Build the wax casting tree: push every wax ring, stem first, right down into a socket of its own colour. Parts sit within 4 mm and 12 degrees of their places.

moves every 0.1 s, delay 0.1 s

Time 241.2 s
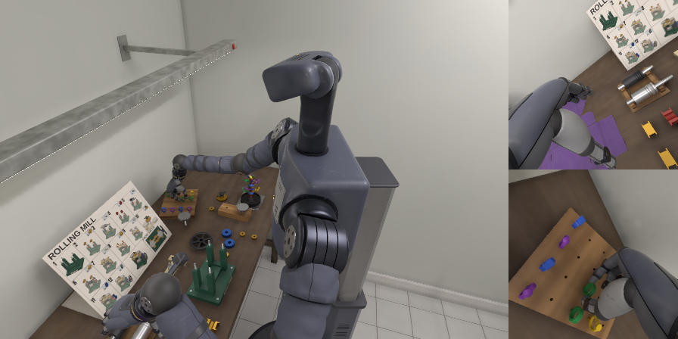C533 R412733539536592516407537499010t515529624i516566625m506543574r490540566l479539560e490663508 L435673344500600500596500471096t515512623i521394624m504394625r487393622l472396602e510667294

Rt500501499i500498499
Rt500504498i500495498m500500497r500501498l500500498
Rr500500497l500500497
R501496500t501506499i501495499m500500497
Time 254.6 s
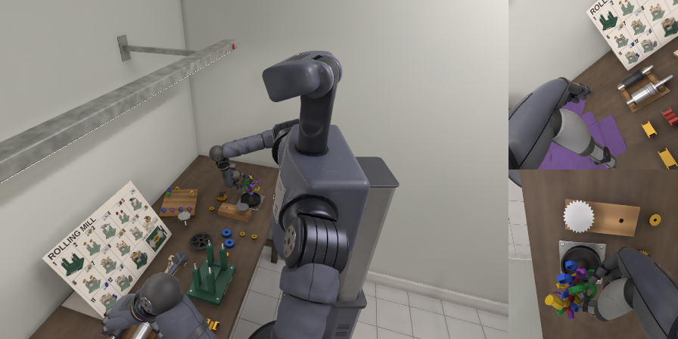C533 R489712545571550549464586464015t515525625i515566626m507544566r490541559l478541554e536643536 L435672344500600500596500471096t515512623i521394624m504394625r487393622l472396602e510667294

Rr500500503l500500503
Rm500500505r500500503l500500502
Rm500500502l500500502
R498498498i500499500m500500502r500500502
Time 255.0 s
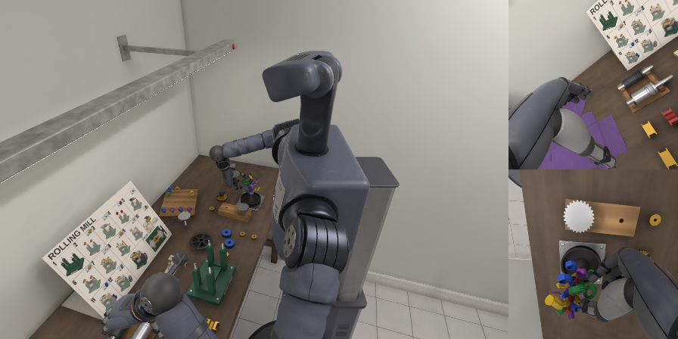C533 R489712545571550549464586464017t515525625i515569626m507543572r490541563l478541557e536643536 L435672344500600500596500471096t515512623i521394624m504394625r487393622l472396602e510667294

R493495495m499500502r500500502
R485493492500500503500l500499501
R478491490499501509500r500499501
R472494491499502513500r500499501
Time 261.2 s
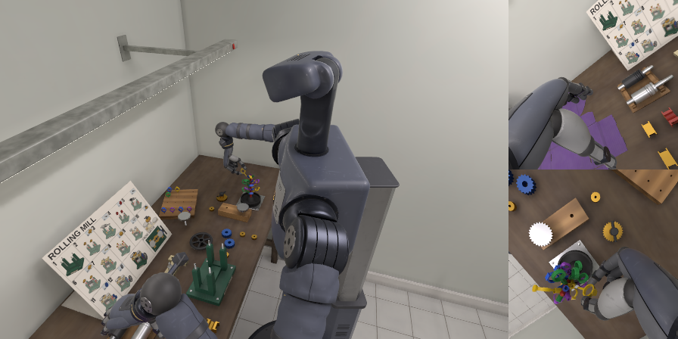C533 R487702555578561489438577489009t515529625i516562626m507544567r490541559l479541553e536643536 L435672344500600500596500471096t515512623i521394624m504394625r487393622l472396602e510667294

R505503497500501502500
R506504496
R505504496
R504505497
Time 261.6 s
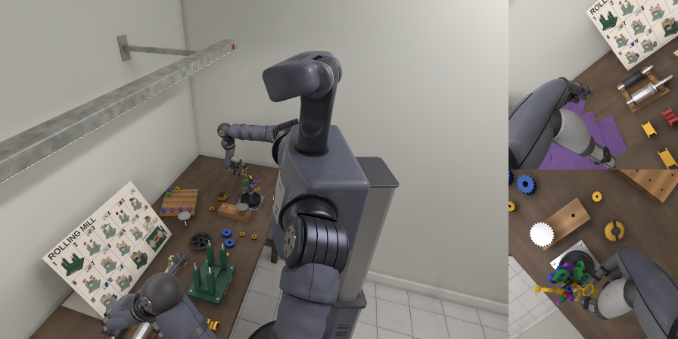C533 R488704554577563488436576490009t515529625i516562626m507544567r490541559l479541553e538644535 L435672344500600500596500471096t515512623i521394624m504394625r487393622l472396602e510667294

R504505497
R504505497
R503504497
R502502498
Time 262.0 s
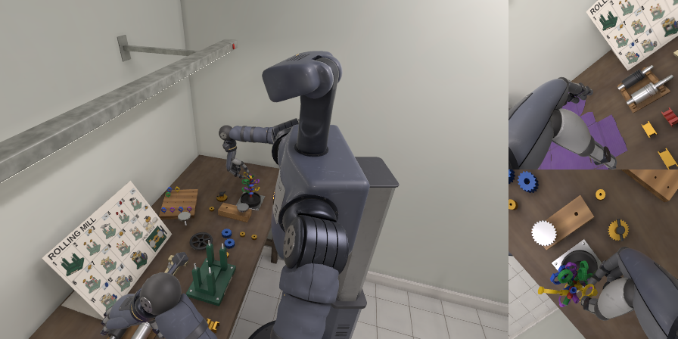C533 R490706552577563489436576490009t515529625i516562626m507544567r490541559l479541553e540645535 L435673344500600500596500471096t515512623i521394624m504394625r487393622l472396602e510667294

hold
hold
Rt501505499i500495499r500501499
Rt500502500i500498500r500501500
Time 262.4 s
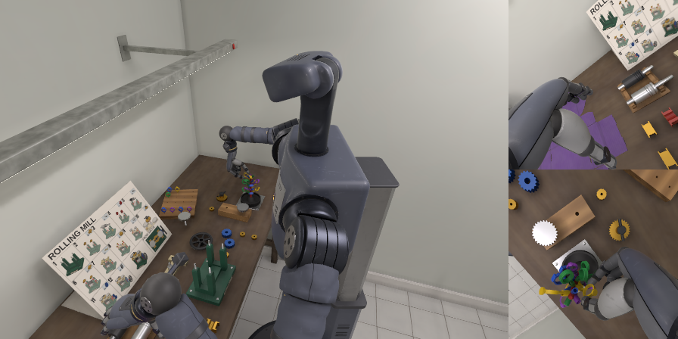C533 R490706552577563489436576490009t515529625i516562626m507544567r491541559l479541553e541645534 L435673344500600500596500471096t515512623i521394624m504394625r487393622l472396602e510667294

Rt500499500i500501500r500499500
Rt500498500i500502500r500499500
Rt500497500i500503500
Rt500496500i500504500
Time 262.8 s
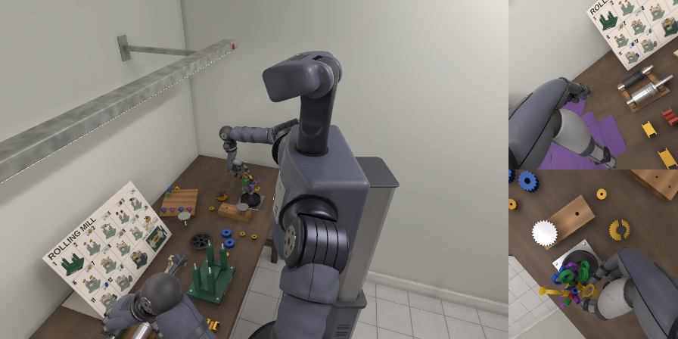C533 R490706552577563488436576490012t515527625i516564626m507544567r491540559l479541553e541645534 L435672344500600500596500471096t515512623i521394624m504394625r487393622l472396602e510667294

Ri500505500m500500502r500500502l500499502
Rt500499499m500498504l500498503
Ri499502499m500498504
Rm500499503r500500502l501499503
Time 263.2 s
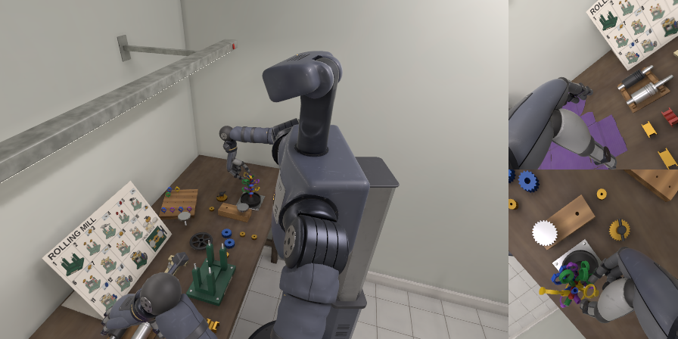C533 R490706552577563488436576490016t515524624i516569626m507542569r491540561l479539555e541645534 L435672344500600500596500471096t515512623i521394624m504394625r487393622l472396602e510667294

R499499500m500500502l500500502
R495496501t500501500r499500502l500500502
R489491502500500501500i500499500m500501502r499500502l500500502
R481488502501500506500i500499500
R475487502503500511500r500500502
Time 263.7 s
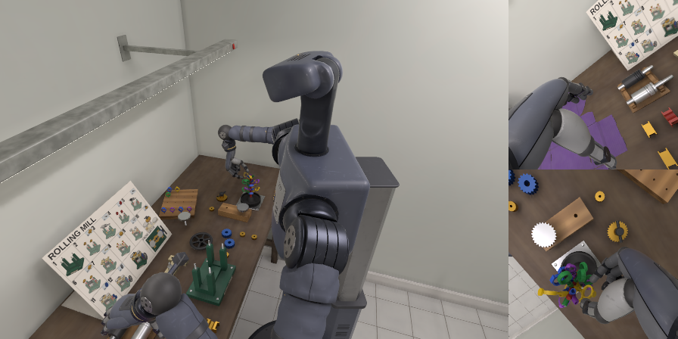C533 R488704552577563488436576490015t515525624i515569625m507542572r490540563l479539558e539645535 L435672344500600500596500471096t515512623i521394624m504394625r487393622l472396602e510667294

R469491502503500514500m499501501r500500502
R466497502503500515500m499501501
R463501503503500515500
R462504503503499515500
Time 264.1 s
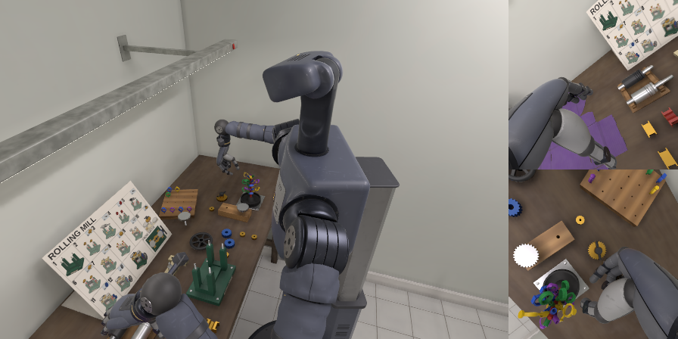C533 R475701554563577491422563493015t515526624i515568625m506543573r490540566l479539559e536646535 L435672344500600500596500471096t515512623i521394624m504394625r487393622l472396602e510667294

R461506503504500516500
R461507503504500516500
R461508503504500517500
R461511503503500518500
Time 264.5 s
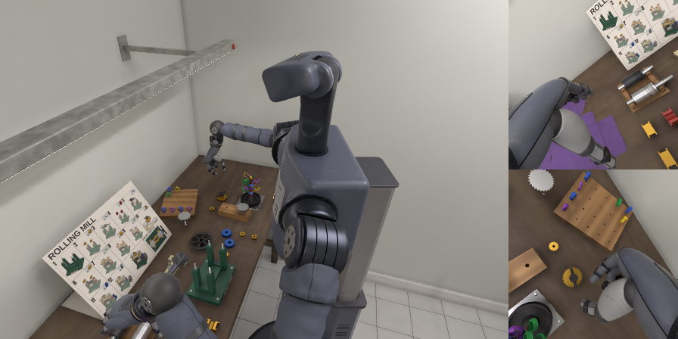C533 R457704555544590496410544495016t515526624i515568625m506543574r490540566l479539559e531650533 L435672344500600500596500471096t515512623i521394624m504394625r487393622l472396602e510667294

R461513502504500518500
R460514502504500518500m500500501
R459515501504499519500
R458516500504499519500
